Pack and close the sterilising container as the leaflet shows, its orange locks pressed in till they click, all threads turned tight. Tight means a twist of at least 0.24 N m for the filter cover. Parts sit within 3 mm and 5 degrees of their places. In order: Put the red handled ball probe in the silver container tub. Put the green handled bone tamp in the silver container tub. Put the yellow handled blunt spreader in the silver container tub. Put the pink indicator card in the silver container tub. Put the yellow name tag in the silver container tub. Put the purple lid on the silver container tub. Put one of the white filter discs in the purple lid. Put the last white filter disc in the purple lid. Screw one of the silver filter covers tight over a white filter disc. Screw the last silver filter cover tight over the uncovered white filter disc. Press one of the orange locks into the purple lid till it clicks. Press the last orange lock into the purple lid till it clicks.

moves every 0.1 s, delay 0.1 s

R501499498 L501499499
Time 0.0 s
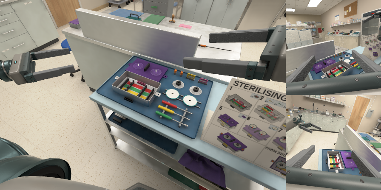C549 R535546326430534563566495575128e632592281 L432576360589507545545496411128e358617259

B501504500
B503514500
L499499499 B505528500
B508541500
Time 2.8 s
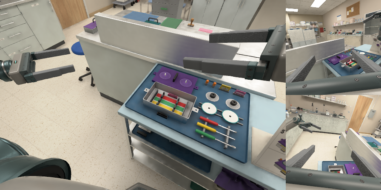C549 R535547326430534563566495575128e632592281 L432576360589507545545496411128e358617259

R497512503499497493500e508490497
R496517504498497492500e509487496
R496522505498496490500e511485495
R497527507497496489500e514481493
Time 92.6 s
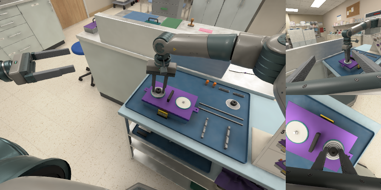C549 R521634369500600500400500510040e586548316 L432576359589507545545496411128e358616258

R501498498500445500500
R500499498500460500500
R500500499500477500500
hold
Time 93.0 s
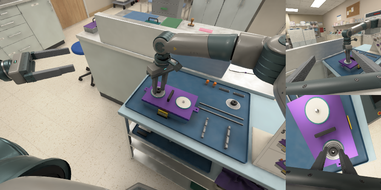C549 R521633369500600500416500445040e586549316 L432575359589507545545496411128e358616258

R501499499
R501498499500499500460
hold
hold
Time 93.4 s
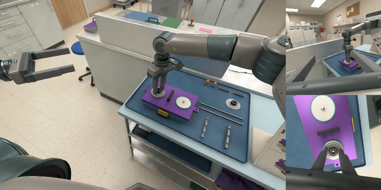C549 R521633369500600500422500438029e586549316 L432576359589507545545496411128e358616258

hold
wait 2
R501499498500518500500
R501499498500537500500
R501499498500555500500
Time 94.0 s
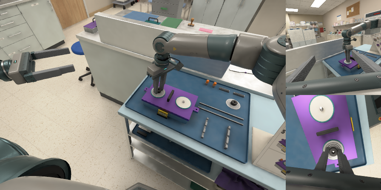C549 R521633369500600500416500445029e586549316 L432576359589507545545496411128e358616258

R501499498500563500500e496494501
R501499498500566500500
R501499498500568500500
R500499498500568500500
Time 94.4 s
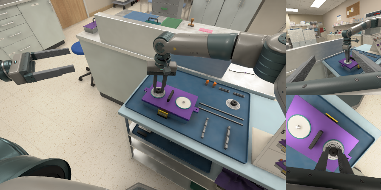C549 R521634369500600500401500515029e586548316 L432576359589507545545496411128e358616258

R500499499500568499500
R500499499500568499500
R500499499500568499500
R501499498500569499500e494493501
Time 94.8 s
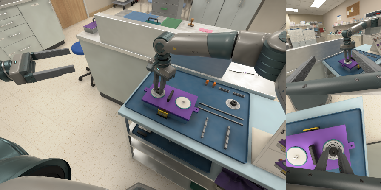C549 R521634369500600500443500582029e585546317 L432576359589507545545496411128e358616258

R501499498500569499500
R501499498500568500500
R501499498500568500500
R501499498500568500500e494493501
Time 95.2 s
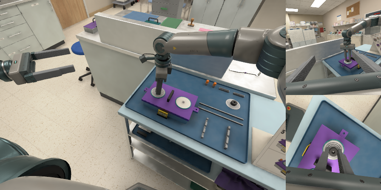C549 R521634369500600500520500598029e585544316 L432576359589507545545495411128e358616258

R501499498500568500500
R501499498500568500500
R501499498500569500500e492490501
R500499499500569500500
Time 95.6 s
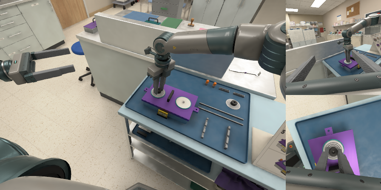C549 R521634369500600500590500544029e583540316 L432576359589507545545496411128e358616258

R500499499500569500500
R500499499500568500500
R501499499500568500500
R501499499500568500500
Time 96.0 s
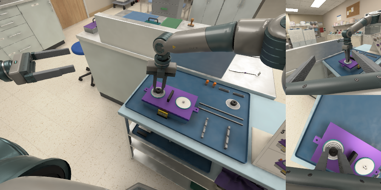C549 R521634369500600500597500475029e582537316 L432576359589507545545496411128e358616258

R501499499500568500500e489488500
R501499499500568500500
R501499499500568500500
R501499499500568500500
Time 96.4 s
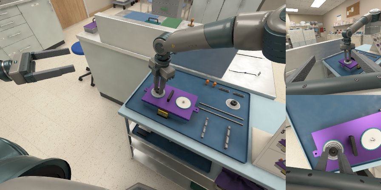C549 R521634369500600500549500413029e579532316 L432576359589507545545496411128e358616258

R501499499500566500500
R501499499500555500500
R501499499500541500511
R500499498500523500500
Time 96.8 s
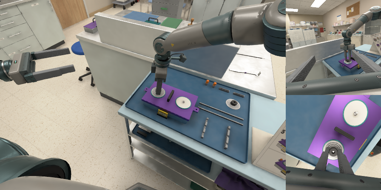C549 R521634369500600500479500402029e576528316 L432576359589507545545496411128e358616258

R500499498500511500500
hold
R501499498500498500500
R501499499500483500500
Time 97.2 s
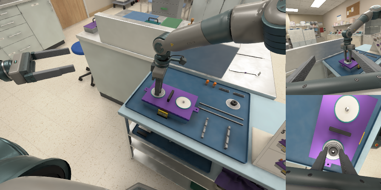C549 R521634369500600500465500406040e575526315 L432576359589507545545496411128e358616258

R501499499500467500500
R501499499500452500500
R501499499500443500500
R501499498500439500500
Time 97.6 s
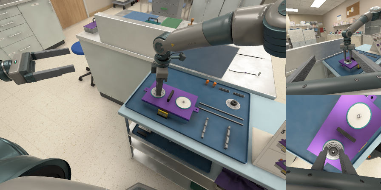C549 R521634369500600500503500400040e577528316 L432576359589507545545496411128e358616258

R501499499500438500500
R500499499500438500500
R500499499500438500500e503513502
R500499499500438501500
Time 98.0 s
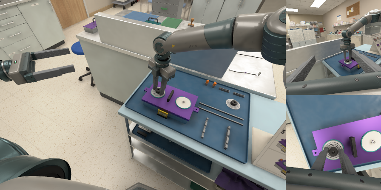C549 R521634369500600500569500428040e580533316 L432576359589507545545496411128e358616258

R501499498500438501500
R501499498500438501500
R501499498501438500500
R501499499501438500500
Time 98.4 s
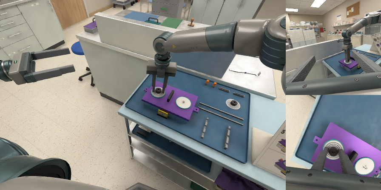C549 R521634369500600499600500493040e582537316 L432576359589507545545496411128e358616258

R500499499500437500500
R500499499500437500500e500508501
R500499498500440500500
R501498499500450501500
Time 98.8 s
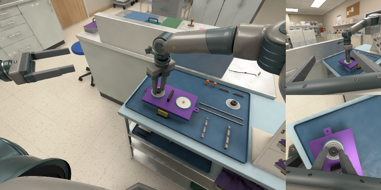C549 R521634369500600500578500562040e583541316 L432576359589507545545496411128e358616258

R501499498500463500500
R501499499500479500500
hold
hold
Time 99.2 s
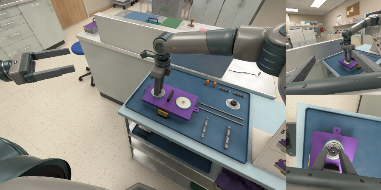C549 R521634369500600500546500589040e584542316 L432576359589507545545496411128e358616258

R500499498500500500460
R501499498
hold
hold
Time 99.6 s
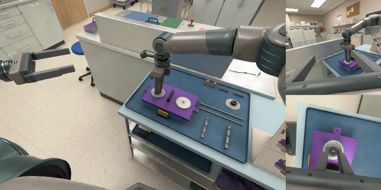C549 R521634369500600500546500589029e584542316 L432576359589507545545495411128e358616258

hold
R501499498500503500500
R501499498500508500500
R501499498500523500500
R501499499500539500500
R501500499500555500500
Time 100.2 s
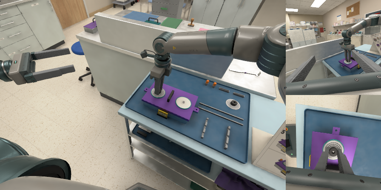C549 R521634369500600500554500584029e584542316 L432576359589507545545496411128e358616258

R501500499500563500500
R501500499500567500500e493490500
R500500499500569500500
R500500498500569500500
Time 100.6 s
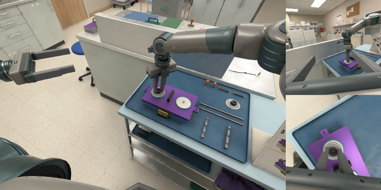C549 R521634369500600500595500531029e583540317 L432576359589507545545496411128e358616258

R500501498500569500500
R500501498500569500500
R500501498500569500500
R500501499500569500500
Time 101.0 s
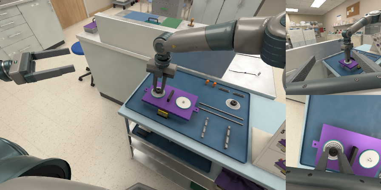C549 R521634369500600500587500451029e581535316 L432576359589507545545496411128e358616258

R500501499500567500500
R500501499500557499500
R501501498500543500500
R501500498500525500500
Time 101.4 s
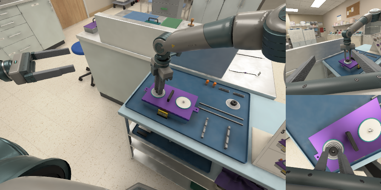C549 R521634369500600500530500404030e578531316 L432576359589507545545496411128e358616258

R502500498500512500500
hold
hold
hold
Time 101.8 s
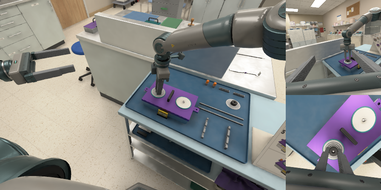C549 R521634369500600500509500400028e578530316 L432576359589507545545496411128e358616258

R501500498500501500512
hold
hold
hold
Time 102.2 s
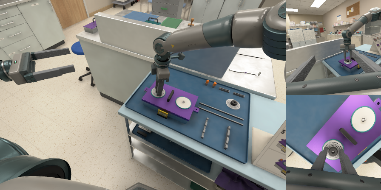C549 R521634369500600500508500400040e578530316 L432576359589507545545496411128e358616258

R501497499
R501490499
R501483499500498500500
R504478498500490500500
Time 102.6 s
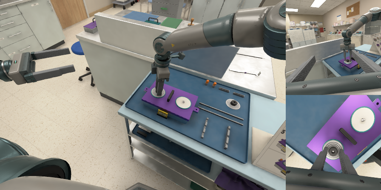C549 R521633369500600500508500400040e578530316 L432576359589507545545495411128e358616258

R508479498500478500500
R517485497500465500500
R526490497500455500500
R535495496500450500500e531505493
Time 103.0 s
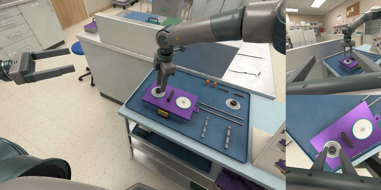C549 R526626369500600500542500409040e584527314 L432576359589507545545496411128e358616258

R540498495500448500500e535508492
R544500495500448500500e537508490
R546501494500447500503
R549503495500447500500
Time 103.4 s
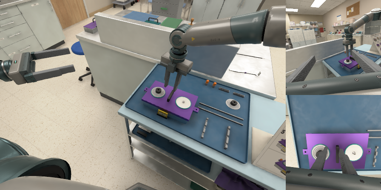C549 R540626368500600500587500450043e596529310 L432576359589507545545496411128e358616258

R550504494500447500500
R551505494500447500500
R552505495500447500500
R552505494500447500500
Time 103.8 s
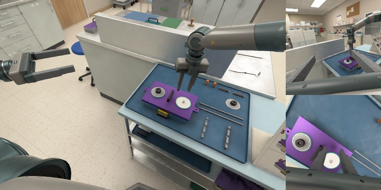C549 R555628366500600500600500503043e607533306 L432576359589507545545496411128e358616258

R553506494500448500504
R553506494500448500500e531510481
R553507494500447500500
R553507494500447500500
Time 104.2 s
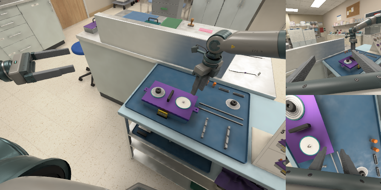C549 R575630365500600500575500567047e622538298 L432576359589507545545496411128e358616258

R553508495500447500500
R553508495500447500500
R552508495500447500503
R551508494500447500500
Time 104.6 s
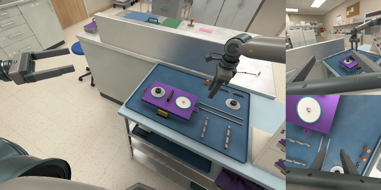C549 R591633363499600500529500596047e629541292 L432576359589507545545496411128e358616258

R551508495500447499500e518511483
R549508494500447500500e516508484
R547509495500447500500
R545508495500447500500
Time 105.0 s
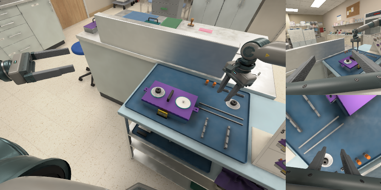C549 R608636362500600500467500594050e636545286 L432576359589507545545496411128e358616258

R542509495501448500500
R537508495501449500500
R531508496501452500500
R520505498500461499500
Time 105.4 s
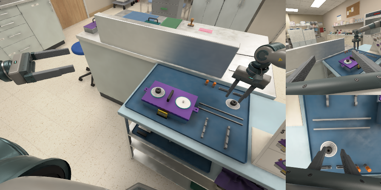C549 R621639360499600500419500558050e641549281 L432576359589507545545496411128e358616258

R511504498500471499500
R504502499500484499500
hold
R501499499
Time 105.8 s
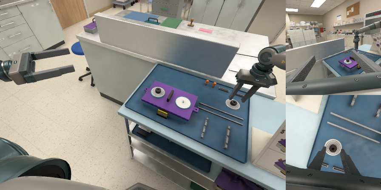C549 R625641360500600500404500529050e642552279 L432576359589507545545496411128e358616258

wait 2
R501505499
R501510498500500500494
R501517498
R501519499
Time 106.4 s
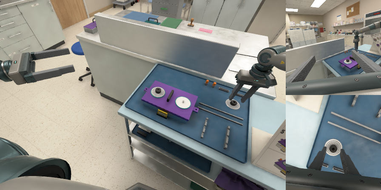C549 R626642360500600500404501529044e642552280 L432576359589507545545496411128e358616258

R500517499
R500512499
R500506499
hold
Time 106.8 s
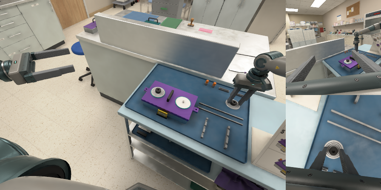C549 R626649360500600500404501529044e641556280 L432576359589507545545496411128e357616258

hold
R500499499500500500460
R500499499500500500460
R500499498500500500467
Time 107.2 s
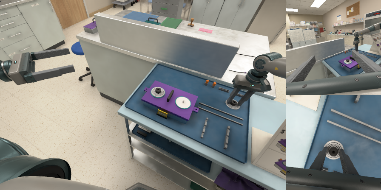C549 R626649360501600500404501529032e641556280 L432576359589507545545496411128e358616258

hold
R500498498
R499492499500499501500
R495485498501497501500e500490501 Le500500502
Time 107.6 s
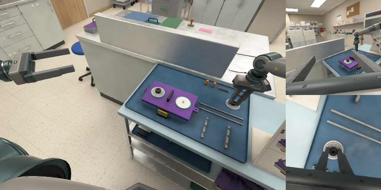C549 R626649360501600500404501529028e641556280 L432576359589507545545496411128e358616258

R482478497501493500500
R467474495500488500500
R452474494500482500500
R444476493500479500500
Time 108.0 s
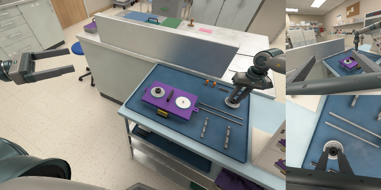C549 R618642359500600500402500520028e641550281 L432576359589507545545496411128e357617258

R440479492500477500500
R440480491499477500500
R440482491499477501500
R440484491499477501500e480489520
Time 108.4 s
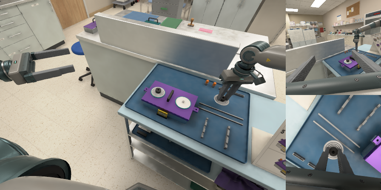C549 R601636358501600501400501496028e638547284 L432576359589507545545496411128e358617258

R439485492500477501500
R439485492500477501500
R439487491500477501500
R440488491500477501500
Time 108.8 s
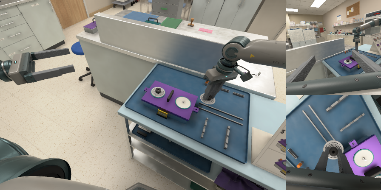C549 R577630355500600500406500466028e630543292 L432576359589507545545496411128e358617258

R442490492500478500500
R446491492500480500500e469494523
R456494494500484500500
R469497495500488501500
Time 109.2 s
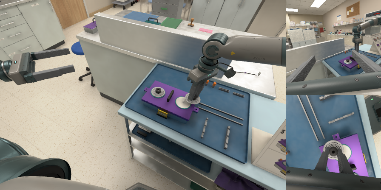C549 R560627353500600500416500445028e622542298 L432576359589507545545496411128e358617258

R484499497500493501500
hold
hold
hold
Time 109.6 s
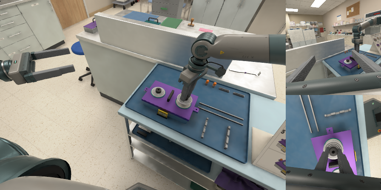C549 R552627352500600500423500436028e618541301 L432576359589507545545496411128e358616258

hold
R500504499
R500509499
R500512499
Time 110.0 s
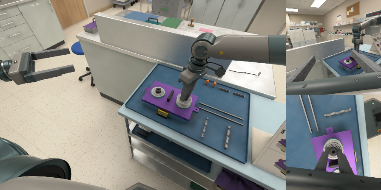C549 R551627352500600500423500436028e618541301 L432576359589507545545496411128e358616258

R500511499
R500510498
R500509498
hold
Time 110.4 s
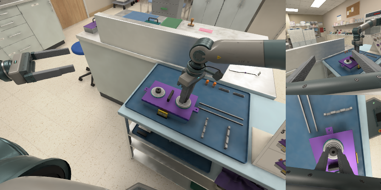C549 R551632352500600500423500436028e617544302 L432576359589507545545496411128e358616258

R500502499
hold
hold
hold
R501501499500518500500
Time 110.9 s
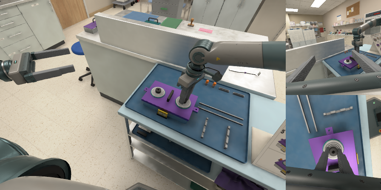C549 R551633352500600500423500436028e617545302 L432576359589507545545496411128e358616259

R501501499500536500500
R501501499500554500500e498496501
R500501499500562500500
R500501499500566499500
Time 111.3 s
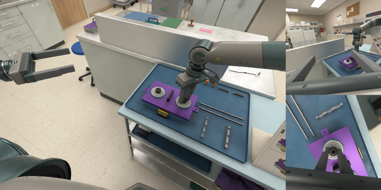C549 R551633352500600500406500465028e617544302 L432576359589507545545496411128e358616259

R500501499500568499500
R500501499500568499500
R500501499500568500500e496495502
R500501499500568500500
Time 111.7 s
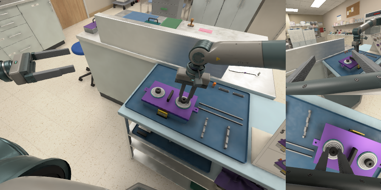C549 R551633352500600500409500541028e617543302 L432576359589507545545496411128e358617259

R500501499500568500500
R500501499500568500500
R500501499500568500500e497495501
R500501499500568500500
